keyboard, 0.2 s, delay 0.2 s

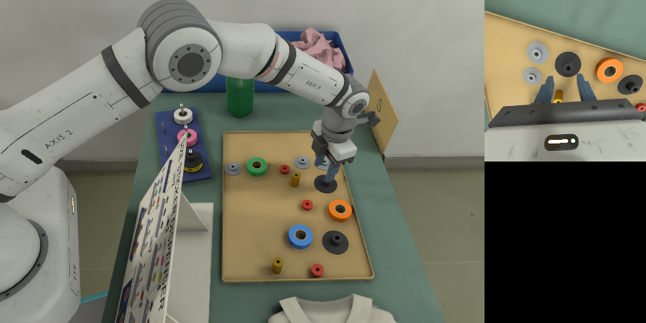R 211 658 561, -1 100 0, 38 1 -93, 42. Base. Camera 720, 1 75 66, 100 -1 0

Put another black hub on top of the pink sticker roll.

> d2 f1
